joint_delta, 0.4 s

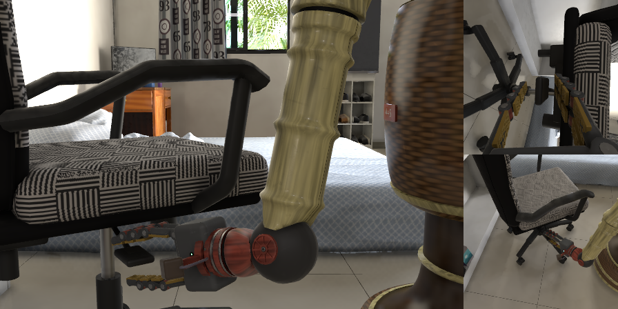R joints -35 72 69 25 76 -71 77, 623 107 381, 77 -58 -26, 21 -16 97, 55. Torso joints 46. Camera 468 820 644, 0 -99 -14, -100 0 0

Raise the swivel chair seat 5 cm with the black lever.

R495450527525496456504500
